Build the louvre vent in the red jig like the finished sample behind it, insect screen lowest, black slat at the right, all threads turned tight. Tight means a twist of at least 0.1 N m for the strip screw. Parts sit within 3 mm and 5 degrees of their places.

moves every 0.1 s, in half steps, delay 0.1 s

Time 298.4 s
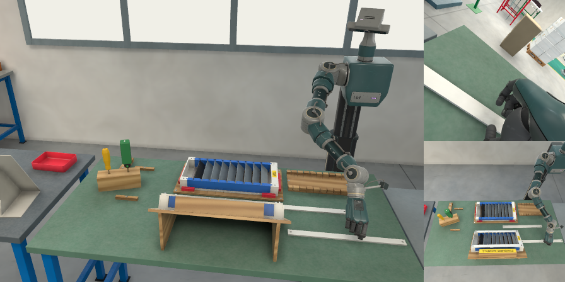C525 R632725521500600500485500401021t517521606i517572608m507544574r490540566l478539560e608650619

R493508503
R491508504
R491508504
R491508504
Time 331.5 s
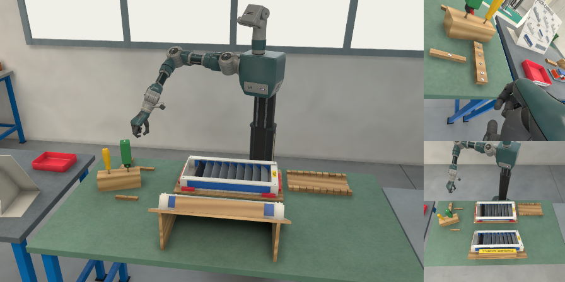C525 R401708695500600500431500427008t517529606i518562607m507543574r490540565l478539559e446622778

R467516399501516502500
R467514401501516502500e474542403
R467512406499516503500e481534403
R473508423499512503500
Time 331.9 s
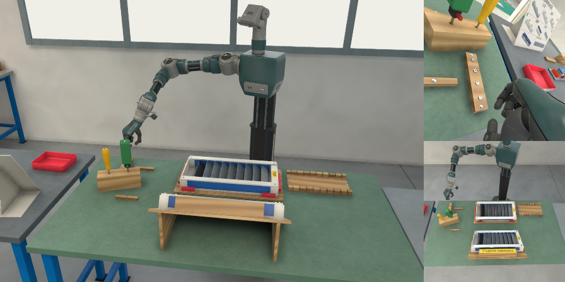C525 R394712674500600500423501436008t517530606i518564608m507543574r490540566l478539560e441631759

R483508449500508500500
R493504475
R499500492499502503500
hold
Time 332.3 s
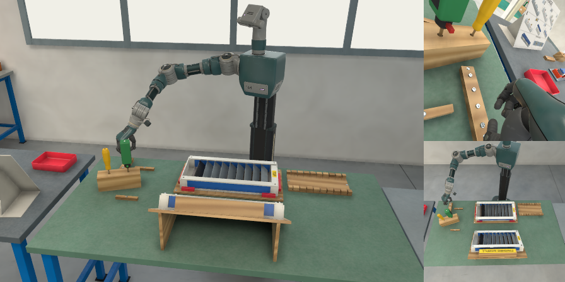C525 R390713664501600500420501440008t517530606i518564608m507543574r490540566l478539560e440634751

hold
R503498501500500500500
hold
R503508503
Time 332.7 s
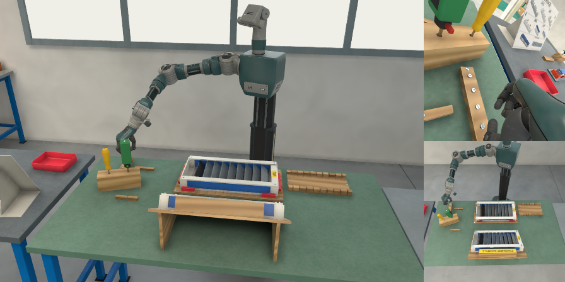C525 R390713664500600500420500440008t517530606i518564608m507543574r490540566l478539560e440634751

R505526507
R504544511
R505552513
R504546511500500500500
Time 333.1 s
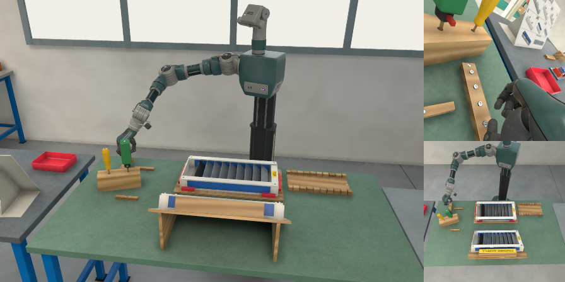C525 R390719666500600500420500440008t517530606i518564608m507543574r490540566l478539560e441637750

R505536509
R504522505
R505510502
hold
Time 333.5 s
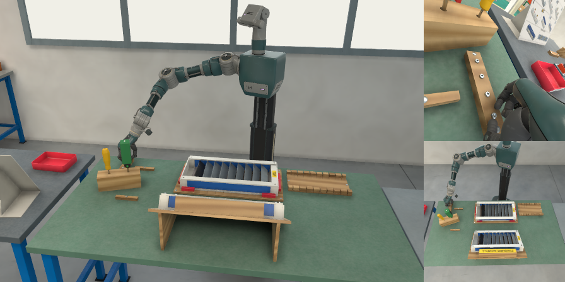C525 R390726667500600500420500440008t517530606i518564607m507543574r490540566l478539560e441639749

Ri500500501
hold
Rt500505501i500496501
hold
Rt500504500i500495500
Ri500500501
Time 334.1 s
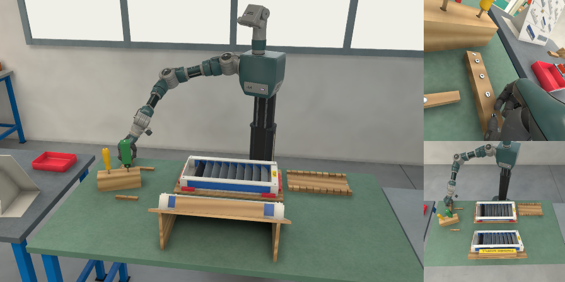C525 R390726667500600500420500440003t517534607i518561608m507543574r490540566l478539560e441639749

Rt500501500i500501500
Rt500501500i500501500
Rt500502500
Rt500502500
Rt500502500
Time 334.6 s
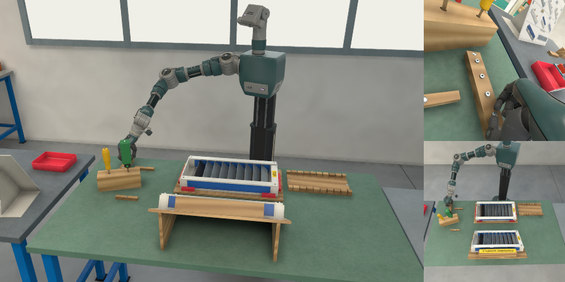C525 R390726667500600500420500440001t517536606i518562607m507543574r490540566l478539560e441639749

Rt500498500
Rt500500499i500498499m500500499r500500499l501500499
Rt501501498i501496499m500500497r500500497l501500497
hold
Rm500500497r500500497l501500497
Rt500502500m500500497r500500497l500500498
Rm500500497r500500497l500500498
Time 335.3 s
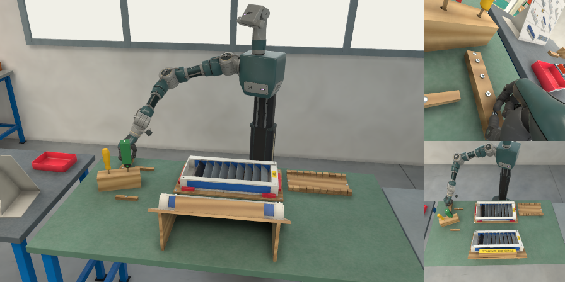C525 R390726667500600500420500440000t518537605i519559606m507543571r490540563l479539556e441640749

Ri500498500m500500497r500500497l500500498
Rt500502499m500500497r500500497l500501498
Rm500500497r500501498l500501498
R503500501m500501498
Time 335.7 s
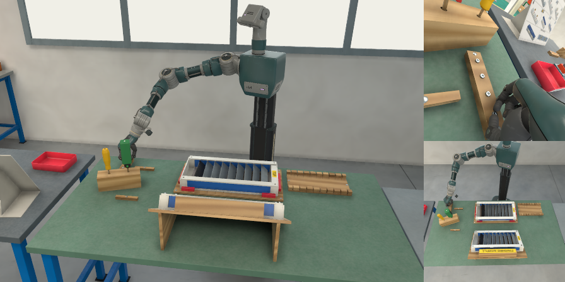C525 R390726667500600500420500440000t518537605i519559607m507543567r490540559l479540554e441639749

Rm500501498r499501499l500501499
Rr499501499
R504496500
R504488500
R503480501
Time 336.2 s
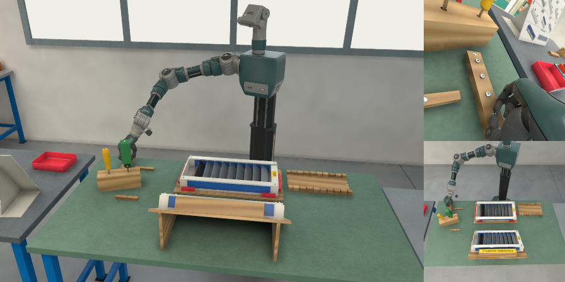C525 R390726667500600500420500440000t518537605i519559607m507544564r490542558l478541553e441639750

R503472501t500501500i500499500m500500501
R514466497500498500500m500500502r500500501l501499501
R532454488500494500500i500499499m500500503r500500502l501499502
R557454476500490500500
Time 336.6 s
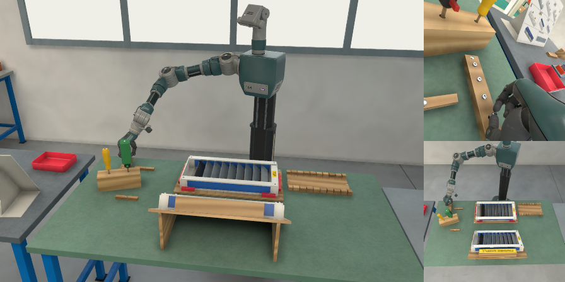C525 R392720666500600500421500439000t518537606i518559608m507544566r490542558l479541553e441636752

R584466462500486500500e498490501
R605480454500482500500r500500501e498492494
R611486450500480500500
R610488452500480500500
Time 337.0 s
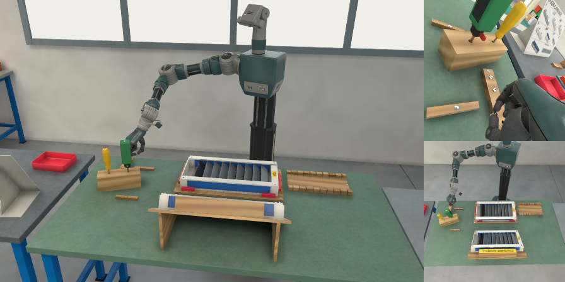C525 R409714659500600500428500431000t518537606i518559607m507544567r490541560l479540554e440635752

R608488453502480499500
R610490452502478499500
R610488450500478500500t500502499
R610488450499480498500r500500499e502512459
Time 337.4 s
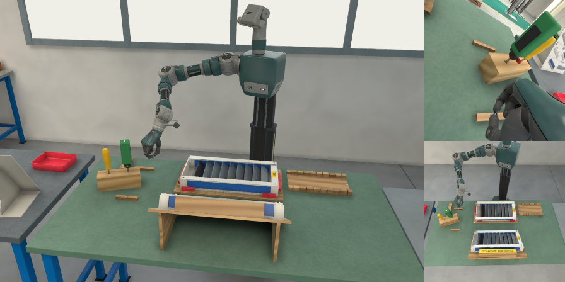C525 R431712648500600501439500421000t518537606i518559607m507544567r490541560l479540555e440638746

R610488450499480498500e501508452
R610490450500480500500i500498499
R610492450500480500500
R608490451500480500500
